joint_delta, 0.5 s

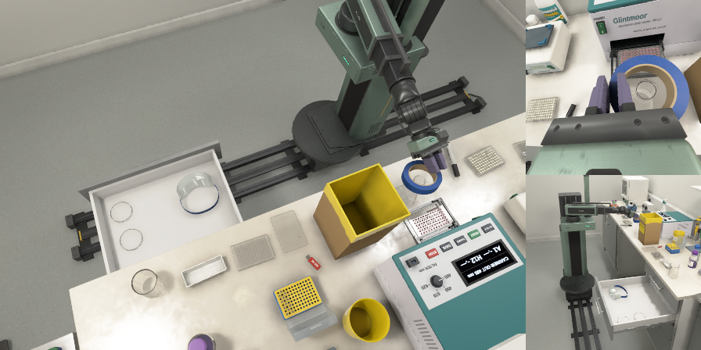R joints -77 58 58 33 -29 144, 153 670 462, -6 91 -41, 100 7 0, 15. Torso joints 685. Base. Camera 843 905 1418, -18 -39 -90, -92 39 2

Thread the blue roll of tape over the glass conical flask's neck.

R497507507426446564485
